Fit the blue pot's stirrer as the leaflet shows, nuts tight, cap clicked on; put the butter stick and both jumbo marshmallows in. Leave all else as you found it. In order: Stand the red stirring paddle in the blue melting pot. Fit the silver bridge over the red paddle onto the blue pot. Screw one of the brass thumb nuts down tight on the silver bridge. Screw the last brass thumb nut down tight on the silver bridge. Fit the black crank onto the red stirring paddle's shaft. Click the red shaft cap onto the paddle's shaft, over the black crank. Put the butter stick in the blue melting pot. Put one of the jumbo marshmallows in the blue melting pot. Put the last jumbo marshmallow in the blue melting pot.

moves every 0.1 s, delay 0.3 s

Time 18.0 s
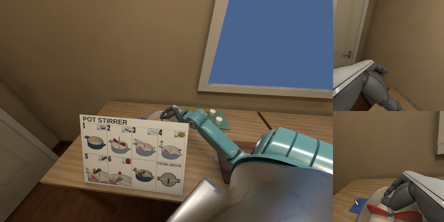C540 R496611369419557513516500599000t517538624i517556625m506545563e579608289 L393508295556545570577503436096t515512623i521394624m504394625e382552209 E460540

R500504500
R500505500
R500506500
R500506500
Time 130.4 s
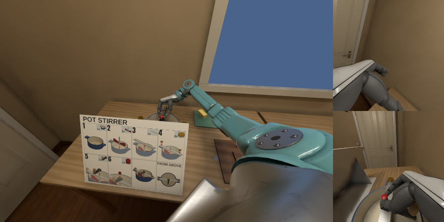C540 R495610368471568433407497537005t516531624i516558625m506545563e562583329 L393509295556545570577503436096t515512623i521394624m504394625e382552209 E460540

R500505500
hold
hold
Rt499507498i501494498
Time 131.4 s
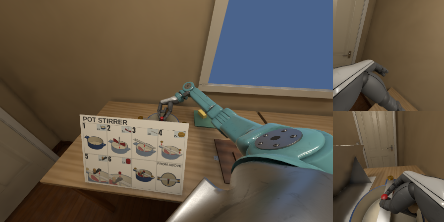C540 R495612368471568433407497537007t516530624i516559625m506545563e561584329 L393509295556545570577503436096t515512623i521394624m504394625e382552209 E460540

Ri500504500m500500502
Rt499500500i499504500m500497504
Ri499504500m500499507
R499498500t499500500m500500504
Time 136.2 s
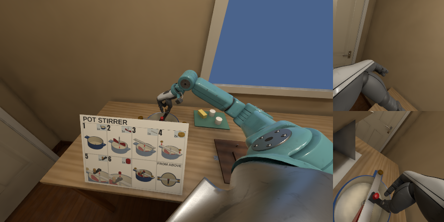C540 R501601370500600500415500553017t515524624i515568627m507544573e582575326 L393508295556545570577503436096t515512623i521394624m504394625e382552209 E460540

R523496511500519499500
R523497512500519499500
R523497512500519499500
R523498512500520499500
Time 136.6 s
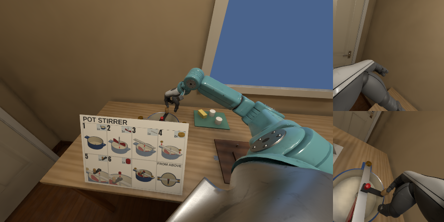C540 R511599375501600500434501575025t515519624i515575626m507544574e588571324 L393509295556545570577503436096t515512623i521394624m504394625e382552209 E460540

R523499511500519499500
R523501511500519499500
R523501512500519499500
R523503511500520499500
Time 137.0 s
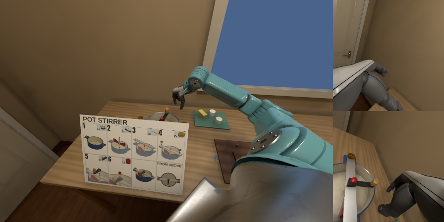C540 R520598380502600499457502590026t515519624i515575626m507544574e591569323 L393509295556545570577503436096t515512623i521394624m504394625e382552209 E460540

R522504511500520499500
R521505511500519498500
R521505511500519498500
R521507510500519499500
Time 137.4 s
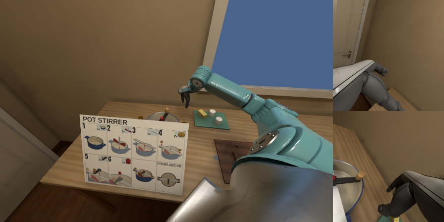C540 R530599384503600498485503599026t515519624i515575626m507544574e592568322 L393509295556545570577503436096t515512623i521394624m504394625e382552209 E460540

R521508510501519499500
R521509510501519499500
R520509511500520499500
R520510511500520499500
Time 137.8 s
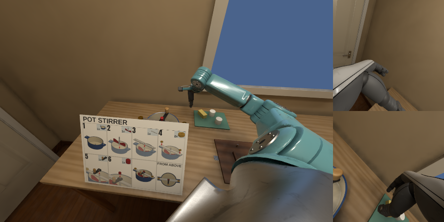C540 R539602389503600497512502599026t515519624i515575626m507544574e591569322 L393509295556545570577503436096t515512623i521394624m504394625e382552209 E460540

R520511510500519499500
R521512510500519499500
R521512510500519499500
R521512511500519499500
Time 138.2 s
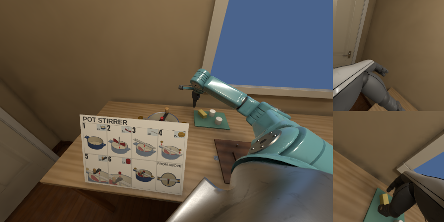C540 R548606393504600496540502592026t515519624i515575626m507544574e589572323 L393509295556545570577503436096t515512623i521394624m504394625e382552209 E460540

R521512511500519499500
R520512510500519499500
R518513509501520498500
R515515507501520498500
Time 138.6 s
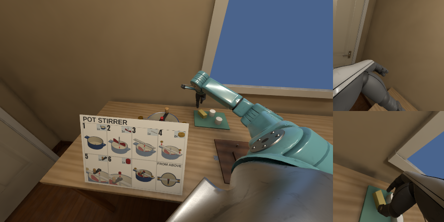C540 R556611397503600495564502577026t515519624i515575626m507544574e585575324 L393509295556545570577503436096t515512623i521394624m504394625e382552209 E460540

R512517506500519499500
R509519503500518499500
R505519501500516499500
R502516500500512499500
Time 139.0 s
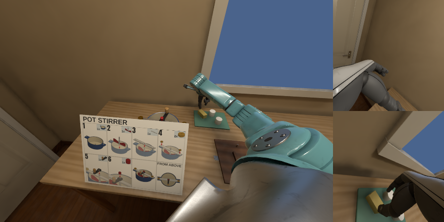C540 R563617401503600494583501556026t515519624i515575626m507544574e578577326 L393509295556545570577503436096t515512623i521394624m504394625e382552209 E460540

R501511500500508499500
R500505500501504500500
hold
R500500500
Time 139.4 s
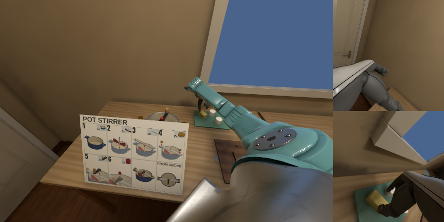C540 R565624401503600493592500540026t515519624i515575626m507544574e572580328 L393509295556545570577503436096t515512623i521394624m504394625e382552209 E460540

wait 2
R500504500
R500511499t500502500i500498500
R500516498t500506500i500494500
R501516499
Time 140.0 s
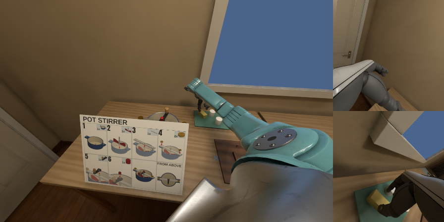C540 R564624401503600494592500539026t515519624i515575626m507544574e572580328 L393509295556545570577503436096t515512623i521394624m504394625e382552209 E460540

R501512500t500505500i500494500
R500506500t500499500i500493500
R500502500t500499500i500493500
R500501500t500501499i500498499
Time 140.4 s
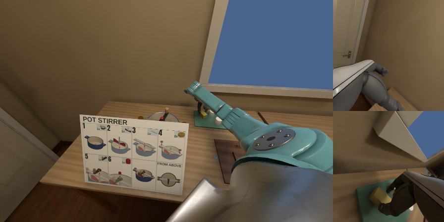C540 R565630400503600494592500539018t515523624i515570626m507544574e571582327 L393509295556545570577503436096t515512623i521394624m504394625e382552209 E460540

Rt501508499i501496499m500500499
Rt501510498i501495498m500500497
R500501500
Ri501494499m500500497
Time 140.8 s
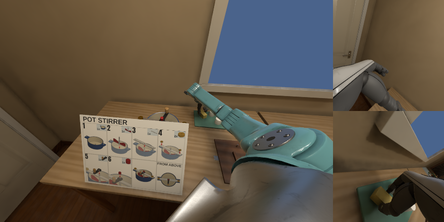C540 R565631400503600494592500539017t515523624i515566625m507544574e571583327 L393509295556545570577503436096t515512623i521394624m504394625e382552209 E460540

Rt500506499i501494499m500500497
R500499500m500500497
R500494500m500500497
R500488500
R500484500t501507499m500500497e505492503
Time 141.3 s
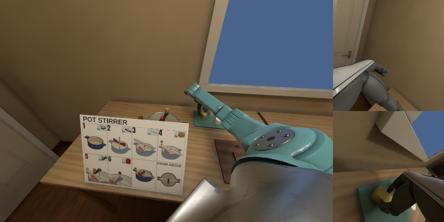C540 R564631400503600494592500539015t515525624i515566625m507544569e571583327 L393509295556545570577503436096t515512623i521394624m504394625e382552209 E460540

R500486500
R501491500
hold
hold
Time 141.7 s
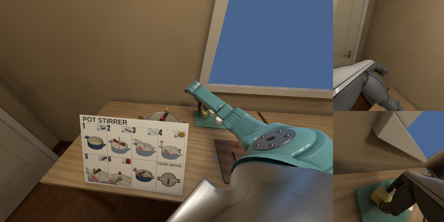C540 R565627400503600494592500539015t515525624i515566626m507544566e572580327 L393509295556545570577503436096t515512623i521394624m504394625e382552209 E460540

hold
R499500500
R497500500500497500500
R493500501500491499500
R488499501500485498500
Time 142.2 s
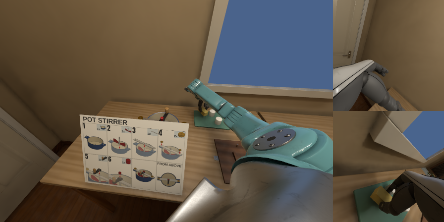C540 R565625400503600494592500539014t515525624i515566626m507544565e573580327 L393509295556545570577503436096t515512623i521394624m504394625e382552209 E460540

R482498501501480498500
R478496500502474499500
R473494498502468499500
R468491495502463498500
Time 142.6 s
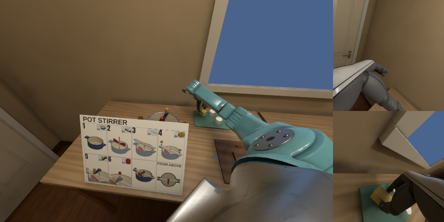C540 R560625401506600495583498556014t515525624i515566626m507544565e575581326 L393509295556545570577503436096t515512623i521394624m504394625e382552209 E460540

R462487491503456498500e523495489
R455482485504449499500e527493487
R450477479504443500500e529489487
R450474473504443501500e526487488
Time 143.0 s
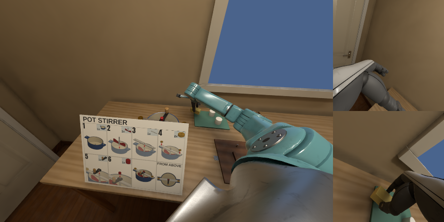C540 R547622399510600503543493590014t515525624i515566626m507544565e583579322 L393509295556545569577503436096t515512623i521394624m504394625e382552209 E460540

R454472470504447502500e521487490
R459473469504453502500e516488493
R464475469503458503500e511490496
R467476469502462503500e507492498
